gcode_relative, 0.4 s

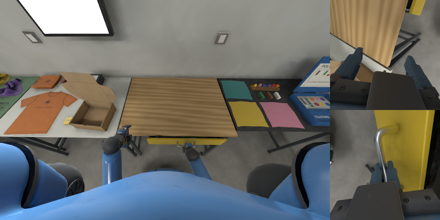R 356 -174 695, 51 -1 -86, 86 0 51, 12. L 367 233 930, 56 1 -83, -83 1 -56, 92. Base. Head 0 56. Camera 100 0 1602, 56 0 -83, 0 -100 0

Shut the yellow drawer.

T1 G91 G1 X10.6 Y-0.1 Z0.0 A0.0 B-0.4 C0.4 S7.8
